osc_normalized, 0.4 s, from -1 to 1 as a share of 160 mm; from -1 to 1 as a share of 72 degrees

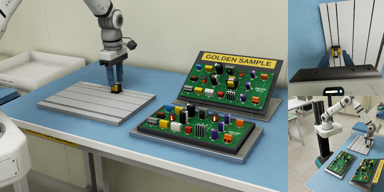R 606 243 59, 0 0 -100, -91 -41 0, 43. Base. Camera -53 -915 553, 51 76 -39, 82 -57 -5

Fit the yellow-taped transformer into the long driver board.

[0.002, -0.004, -0.113, 0.000, 0.000, 0.000, 0.23, 0.000, 0.000, 0.000]
